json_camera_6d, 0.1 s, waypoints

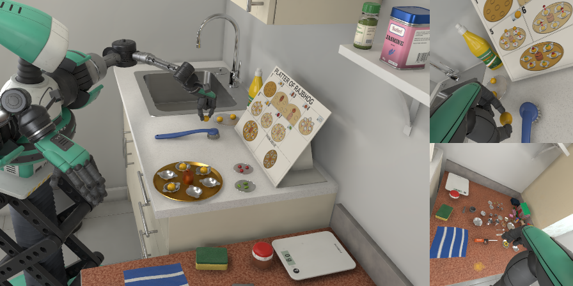R -298 97 931, -6 87 50, 96 19 -21, 96, tips 15 -12 123, 21 106 124, 4 106 125, -13 107 122, -28 104 102. L -33 -104 1651, -6 86 51, -73 32 -61, 11, tips 15 -27 124, 15 -64 125, 7 -44 72, -10 -40 65, -21 -39 58. Base. Camera 813, 6 -87 -50
{"right": {"position": [-0.298, 0.097, 0.931], "rotation": [0.277, -0.462, 0.842, 0.959, 0.190, -0.212], "gripper": 0.096, "thumb": [0.015, -0.012, 0.123], "index": [0.021, 0.106, 0.124], "middle": [0.004, 0.106, 0.125], "ring": [-0.013, 0.107, 0.122], "little": [-0.028, 0.104, 0.102]}, "left": {"position": [-0.033, -0.104, 1.651], "rotation": [0.685, 0.407, -0.604, -0.726, 0.317, -0.610], "gripper": 0.011, "thumb": [0.015, -0.027, 0.124], "index": [0.015, -0.064, 0.125], "middle": [0.007, -0.044, 0.072], "ring": [-0.010, -0.040, 0.065], "little": [-0.021, -0.039, 0.058]}, "base": [0.000, 0.000, 0.000]}

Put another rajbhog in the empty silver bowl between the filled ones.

{"right": {"position": [-0.297, 0.098, 0.931], "rotation": [0.277, -0.463, 0.842, 0.959, 0.189, -0.212], "gripper": 0.096, "thumb": [0.015, -0.012, 0.123], "index": [0.021, 0.106, 0.124], "middle": [0.004, 0.106, 0.125], "ring": [-0.013, 0.107, 0.122], "little": [-0.028, 0.104, 0.102]}, "left": {"position": [-0.070, -0.056, 1.566], "rotation": [0.689, 0.399, -0.605, -0.723, 0.315, -0.615], "gripper": 0.008, "thumb": [0.015, -0.030, 0.124], "index": [0.016, -0.062, 0.125], "middle": [0.006, -0.043, 0.072], "ring": [-0.010, -0.040, 0.064], "little": [-0.021, -0.039, 0.059]}, "base": [0.000, 0.000, -0.001]}
